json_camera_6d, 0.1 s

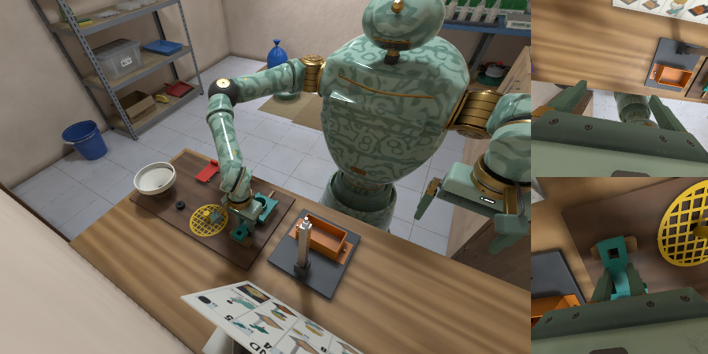R -59 149 790, 7 69 72, -85 -34 41, 26. L 342 91 459, 7 68 73, -80 -40 45, 110. Base. Camera 719, -7 -69 -72
{"right": {"position": [-0.059, 0.149, 0.790], "rotation": [-0.529, 0.642, -0.555, -0.846, -0.343, 0.409], "gripper": 0.026}, "left": {"position": [0.342, 0.091, 0.459], "rotation": [-0.596, 0.611, -0.521, -0.800, -0.397, 0.449], "gripper": 0.110}, "base": [0.000, 0.000, 0.000]}

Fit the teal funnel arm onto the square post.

{"right": {"position": [-0.058, 0.149, 0.790], "rotation": [-0.528, 0.644, -0.554, -0.846, -0.343, 0.408], "gripper": 0.018}, "left": {"position": [0.342, 0.092, 0.459], "rotation": [-0.596, 0.611, -0.521, -0.800, -0.397, 0.449], "gripper": 0.110}, "base": [0.000, 0.000, 0.000]}
